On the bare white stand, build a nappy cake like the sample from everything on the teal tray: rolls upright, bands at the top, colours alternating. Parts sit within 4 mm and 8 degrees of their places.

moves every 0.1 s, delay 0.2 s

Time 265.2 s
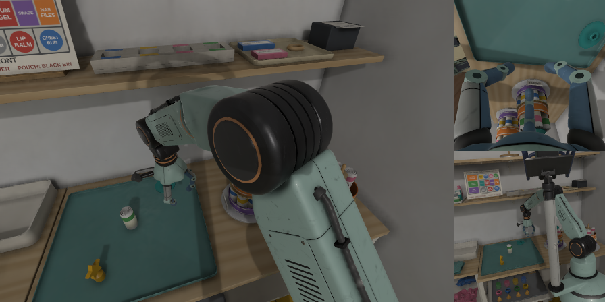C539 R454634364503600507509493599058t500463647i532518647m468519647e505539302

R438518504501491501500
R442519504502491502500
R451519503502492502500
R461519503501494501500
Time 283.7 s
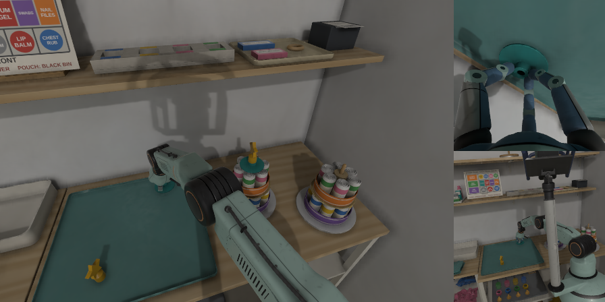C539 R427677413475591532422500438018t500463647i506503648m493503648e492592327

Rt500511497i483491489m517491489
Rt500511497i487492491m513493492
R500501500t500511497i486492490m513493491
Rt500509498i488493493m511495494
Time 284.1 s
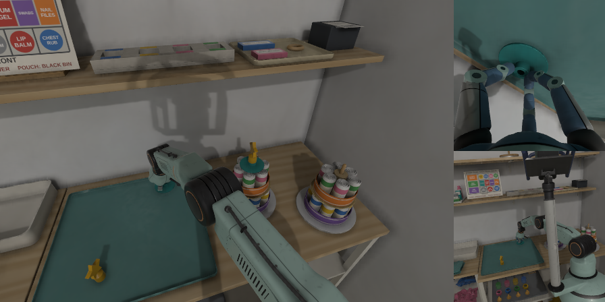C539 R427677413475591532422500438013t500464646i504502646m497500646e492592327

Rt500504499i492496496m507498497
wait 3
R500498500
R501493500
R505485497500502500500
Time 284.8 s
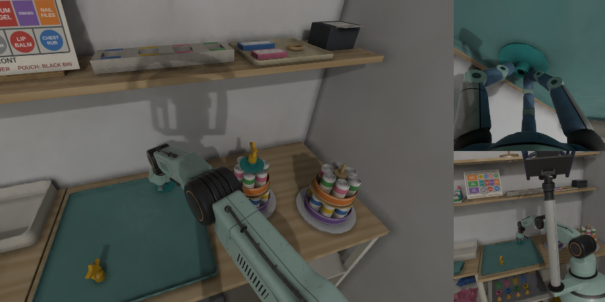C539 R427676413475591532421500438013t500465646i504502647m497499646e492591327

R511478492500504500500t500503500i491496495m508500496
R518470486500505500500t500504499i490495493m510500495
R526465482499507500500t500502501i499501499m501506501
R533462477499509499500t500502501
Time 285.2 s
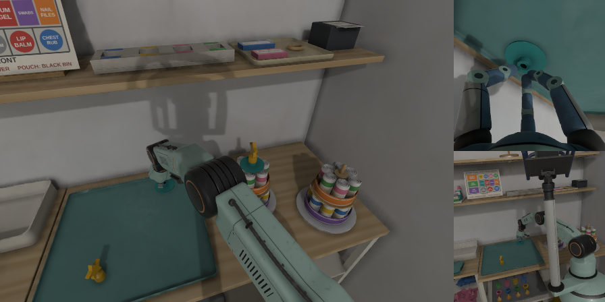C539 R432667410476591534419500442011t500470645i505501647m496496645e495577325

R538462473499511499500m501506501
R541461470499512499500t500503501
R536467474499510499500t500504501
R518483487t500504500
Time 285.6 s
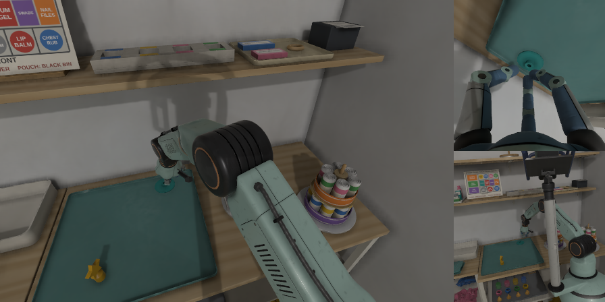C539 R448651399482591536411500455012t500472646i507504648m495500647e504551315

R504497497499502499500t500505500
Rt500505500
R499501501500500500500t500505500
Rt500505500
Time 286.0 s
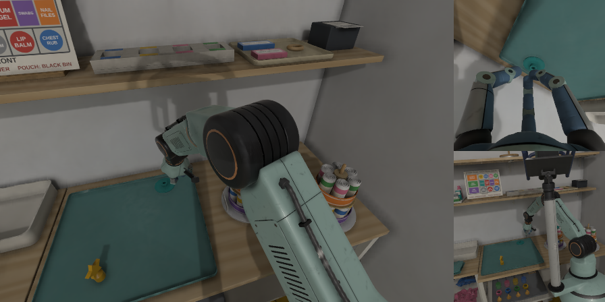C539 R453647395484592537408500460008t500478647i507504648m494500647e507545312

Rt500505500
Rt500505500
Rt500505500
Rt500498500i508504499m491508500
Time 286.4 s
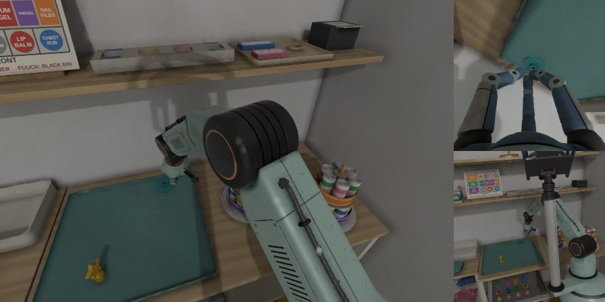C539 R453646395484592537409500459003t500484647i507504648m494500647e507545312

R497500502t500489500i515508499m484512500
R493501505i514508499
R486506510501500500500
R478511515502500501500
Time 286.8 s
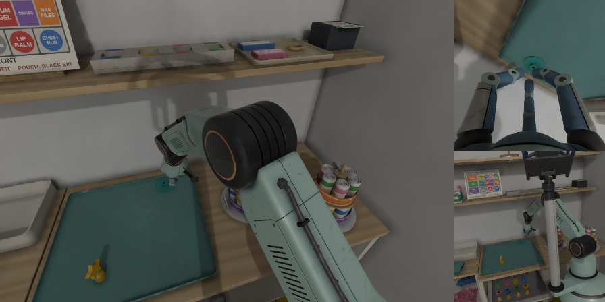C539 R451647396484592537409500459026t500477647i518510647m483510647e506547313

R469518522t500499500i502501500
R463524526502500501500
R462529526502500501500
R466530523503500501500
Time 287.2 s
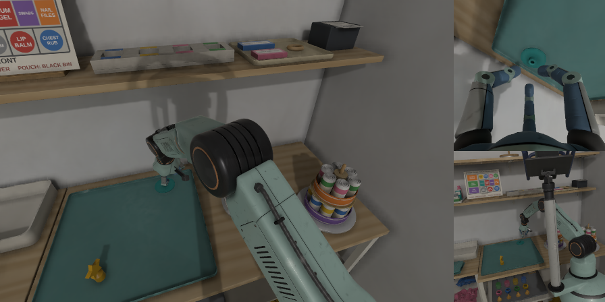C539 R439654405483591539409500460034t500475647i522513647m478512647e498561319

R474526518
R483520513
R490514507
R496509503501500501500
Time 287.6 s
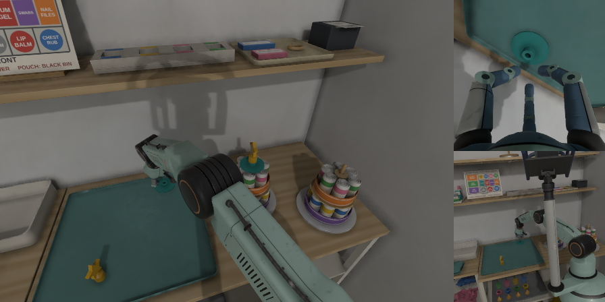C539 R427665413483590540408501460034t500475647i522513647m478512647e491583324

hold
R500501500
hold
hold
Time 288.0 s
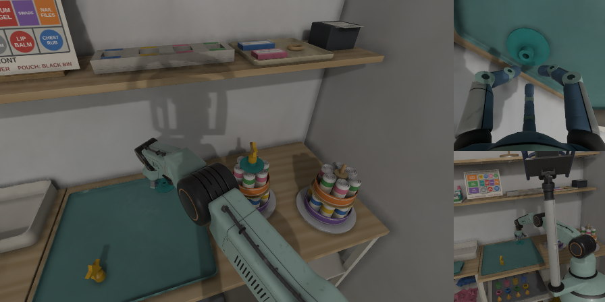C539 R426667414482589541408500460034t500475647i522513647m478512647e490586324

hold
Rt500494500i497498501m503498501
Rt500493500
Rt500493501
Rt500492500i497498500m503498500
Rt500493500i497498500m503498500
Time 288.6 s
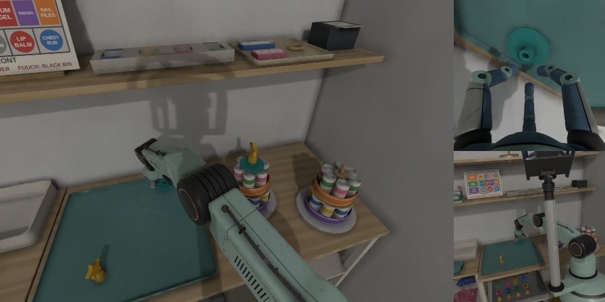C539 R426667414482589541408500460035t500468647i519511648m481511648e490586324

Rt500493500i497498501m503498501
Rt500492500i497498500m504498500
Rt500492499i497498500m504498499
Ri496498499m505497498
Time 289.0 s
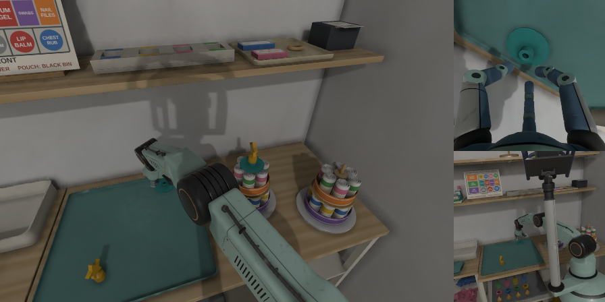C539 R426667414482589541408500460036t500459647i516509648m484509649e490586324

Rt500497500i496498500m505497499
Ri496498499m505498499
Ri495498499
hold
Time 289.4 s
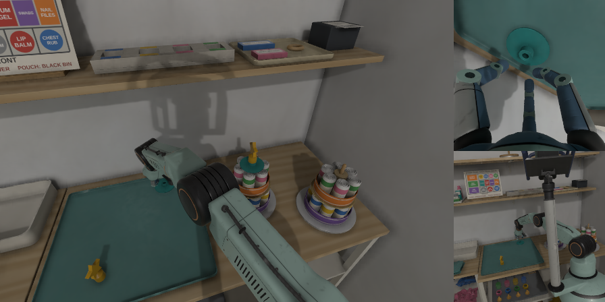C539 R426667414482589541408500460032t500453647i512507648m490506647e490586324

R500503500
R500507499
R501512499
R501516499
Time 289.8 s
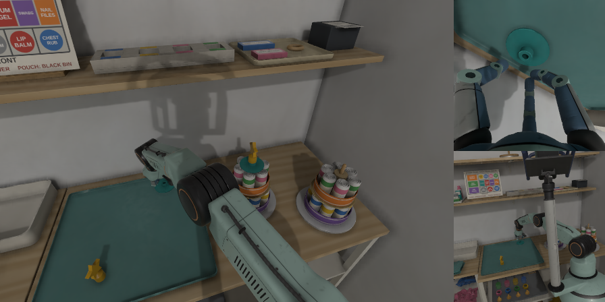C539 R426669414482589541408500460029t500453647i508505647m492505647e490586324

R500517500
R500516500
R500512500
R500507500
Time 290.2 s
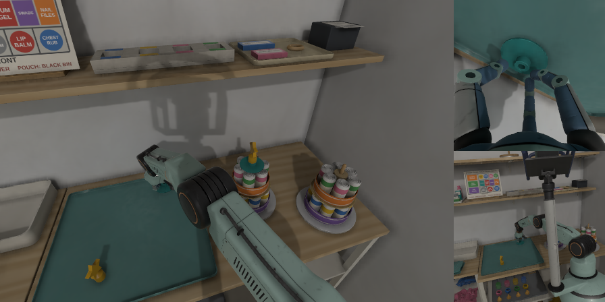C539 R426675414482589541408500460029t500453647i508505647m492505647e489590325

R500503500
R500501500
hold
hold
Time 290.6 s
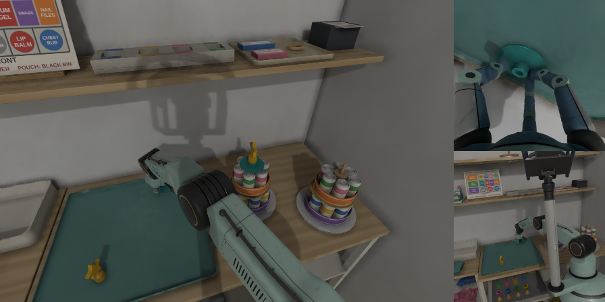C539 R426677414482589541408500460029t500453647i508505647m492505647e489592325

hold
Rt500505500i496497500m504497500
hold
Rt500505500i496497500m504497500
Rt500505500
Rt500505500
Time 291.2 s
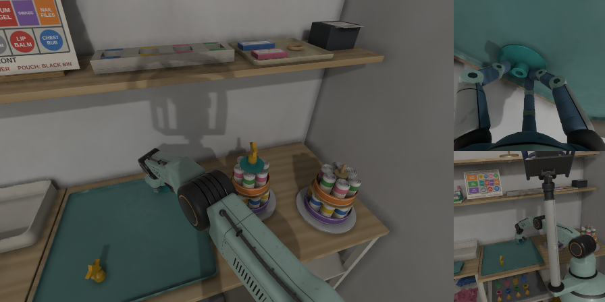C539 R426677414482589541408500460022t500457647i507503648m493503648e489592325

Rt500505500
Rt500506500
Rt500503500
Rt500504498i491496495m509496495
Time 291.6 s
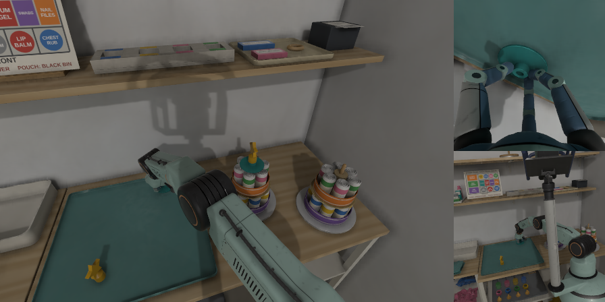C539 R426677414482589541408500460018t500463647i507503648m493503648e489592325

Rt500508498i486493492m514493492
Rt500511497i483491489m517491489
Rt500511497
Rt500511497i483491489m517492489
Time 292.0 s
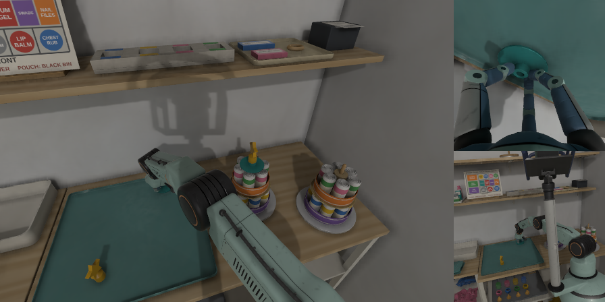C539 R426677414482589541408500460016t500465647i506502648m494502648e489592325

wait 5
R500496500
R501490499
R506482497
R511474495500502501500
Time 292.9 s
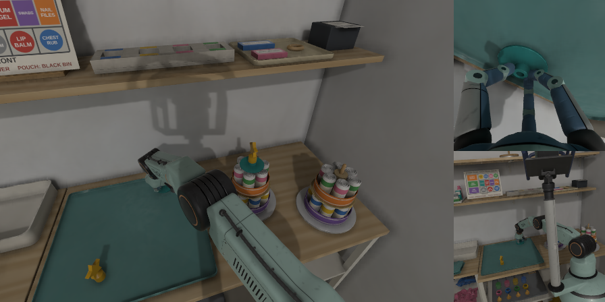C539 R427676414482589541408500460015t500465646i505502647m494502647e490590325

R519465492500504501500
R526458488500504500500
R533454485499505500500
R539452482499507500500
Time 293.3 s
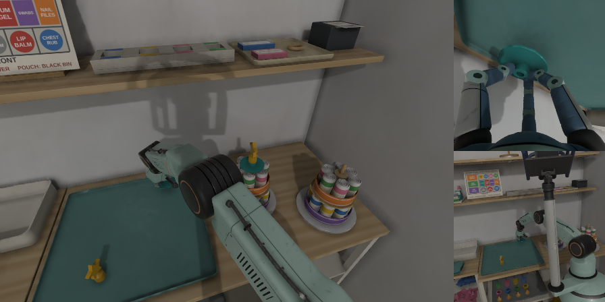C539 R433664411482589542407499463015t500465646i505502647m494502647e495570321

R541451481499507500500
R541451481499507500500
R543453482499507500500
R545454483499506500500
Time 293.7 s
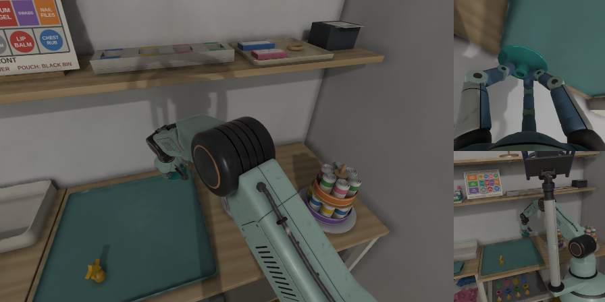C539 R449643403485589544404498472015t500465646i505502647m494502647e506546312

R546455484499504499500
R548457485499503499500
R550459487
R553460488
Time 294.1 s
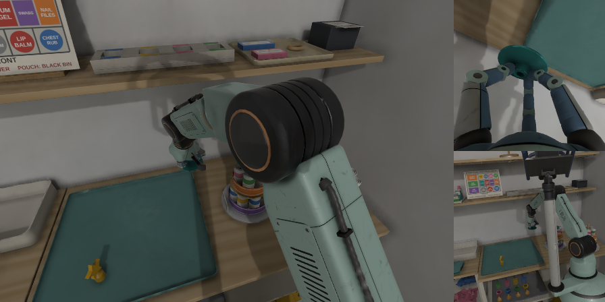C539 R468623395488589544402498479015t500465646i505502647m494502647e520529300

R553462489
R553463489
R554468490
R556476492
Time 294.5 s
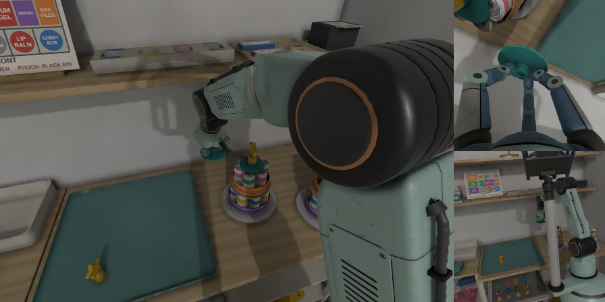C539 R491606390489589544402497480015t500465646i505502647m494502647e533519286

R559485494499501499500
R560494495499502500500
R563503497499503500500
R565509499500503499500
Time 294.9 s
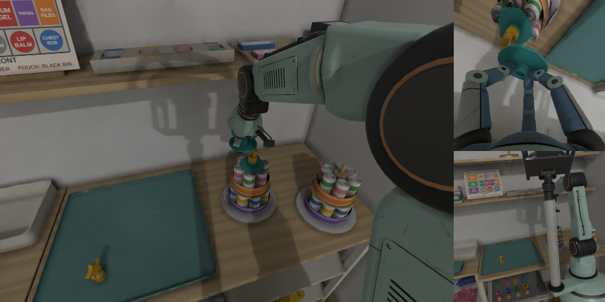C539 R516597386489589544402497480015t500465646i505502647m494502647e540515277

R565512499500503499500
R566513499500504499500
R565513499500504500500
R566513499499503500500
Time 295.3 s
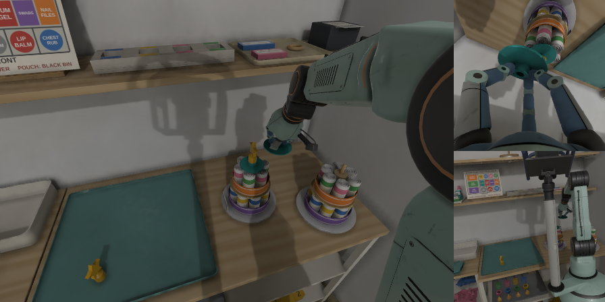C539 R544601385490589544401497484015t500465646i505502647m494502647e544515277

R565513499499503499500
R564513499500503499500
R559513499500503499500
R552514499500503499500
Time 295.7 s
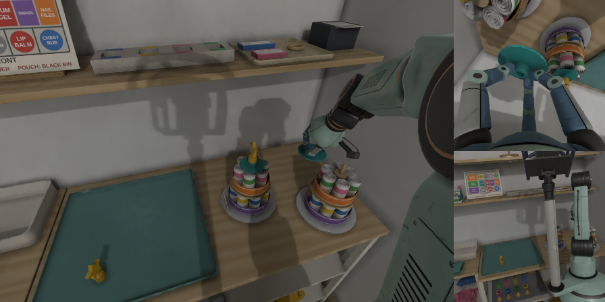C539 R572606384492589544401496489015t500465646i505502647m494502647e551517283

R541514499500503499500
R529512499500502500500
R516510499
R507507500
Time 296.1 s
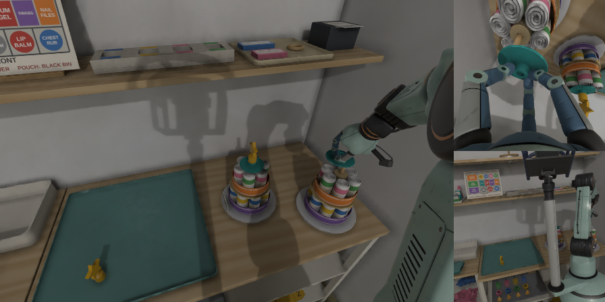C539 R593612384493589544400496493015t500465646i505502647m494502647e558520289

hold
R500501500500501499500
hold
hold
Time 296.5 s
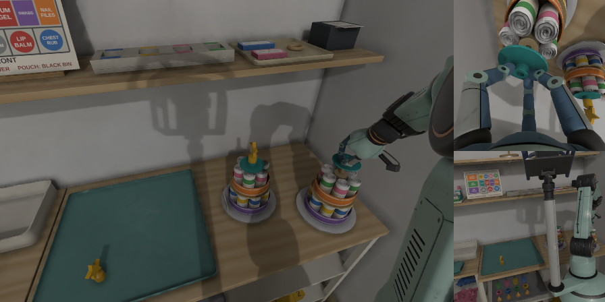C539 R596615384493589544400496493015t500465646i505502647m494502647e559520290

hold
R500501501499500500500
R500503502498500499500
R499506502498500499500
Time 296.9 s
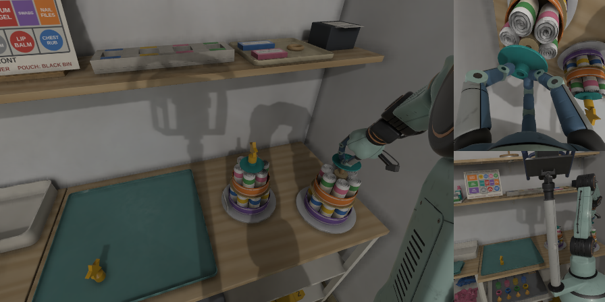C539 R596615384494590544400497494015t500465646i505502647m494502647e559520290

R499507502498500499500
R500507501
R500507501
R500506500
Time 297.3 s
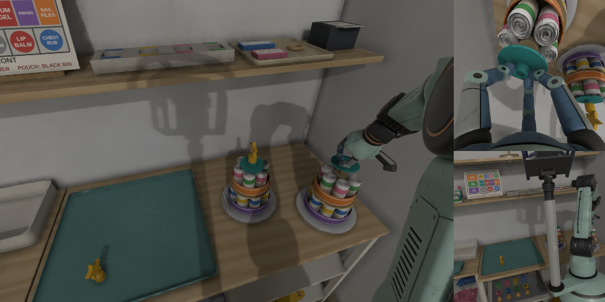C539 R596618384495591541400498494015t500465646i505502647m494502647e559521292

R500504500
hold
hold
hold
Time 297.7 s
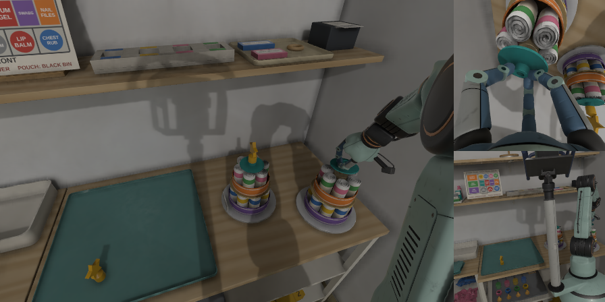C539 R596620384495591541400498494015t500465646i505502647m494501647e560522293

R500502500
R500505500
R500509501500500499500
R500512501
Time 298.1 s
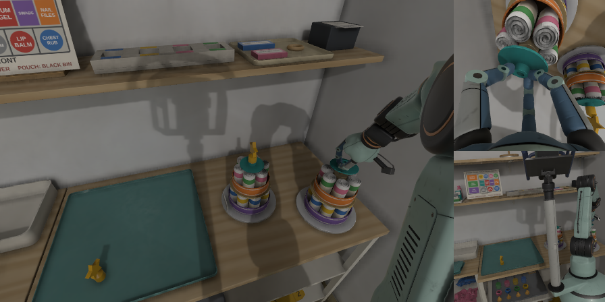C539 R596620384496591541400498494015t500465646i505502647m494501647e560522293

R499515501
R499515501
R500512501
R500507501
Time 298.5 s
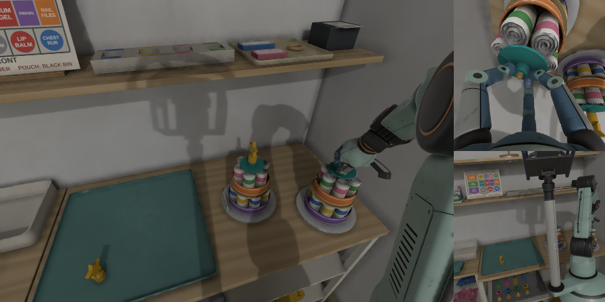C539 R596626384496591541400499494015t500465646i506502648m495501647e560523295

R500504501
hold
hold
hold
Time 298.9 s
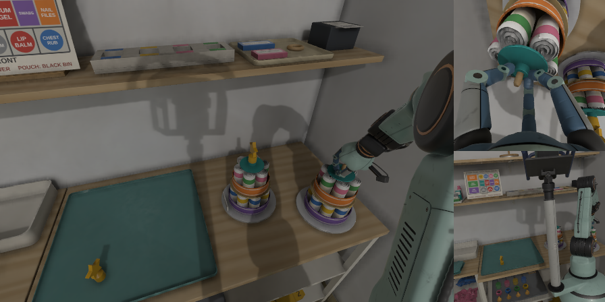C539 R596628384496591541400499494015t500465646i506502648m495501647e561523296

Rt500491500i502503500m498503500
Rt500490501
Rt500489501i502503500m498503500
Rt500491500i503502500m498502500
R499500500t500497499i503502500
